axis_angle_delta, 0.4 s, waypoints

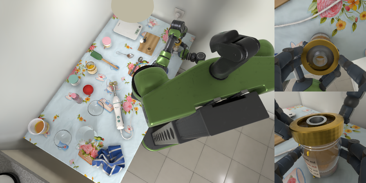R 536 -216 52, 93 16 -34, 17 -99 0, 64, tips 0 -40 145, 12 41 146, -12 41 146. L 545 -214 110, 0 0 -100, 33 -94 0, 62, tips 0 40 145, 12 -39 146, -12 -39 146. Base. Camera -118 350 1264, 28 -11 -95, -28 -96 3

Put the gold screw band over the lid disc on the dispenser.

right position: 0.0 0.0 0.0; rotation: 0.69 0.71 0.16 0.2; gripper: 4.9; thumb: 0.0 3.9 -1.2; index: 0.0 -3.2 -0.7; middle: 0.0 -3.2 -0.8
left position: 0.0 0.0 -0.4; rotation: 0.00 0.00 -1.00 50.6; gripper: 4.7; thumb: 0.0 -3.9 -1.3; index: 0.0 3.3 -0.9; middle: 0.0 3.3 -0.8
